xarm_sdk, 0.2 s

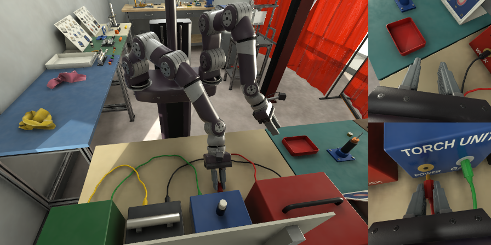R 585 113 918, 66 0 -75, 0 -100 1, 19. L 402 409 1000, 43 55 -72, 79 -61 0, 36. Base. Camera 881 -59 1538, -73 9 -68, 13 99 0
right.set_servo_cartesian([585.2, 112.7, 917.6, 179.3, -41.3, 0.7])
right.set_gripper_position(170)
left.set_servo_cartesian([402.0, 409.2, 999.6, 179.9, -44.2, 52.3])
left.set_gripper_position(324)
base.move(0.0, 0.0, 0.0)

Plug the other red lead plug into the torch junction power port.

right.set_servo_cartesian([589.7, 114.2, 919.3, 179.3, -41.3, 0.6])
right.set_gripper_position(0)
left.set_servo_cartesian([402.2, 409.4, 999.5, 179.9, -44.2, 52.3])
base.move(-0.1, 0.0, 0.0)
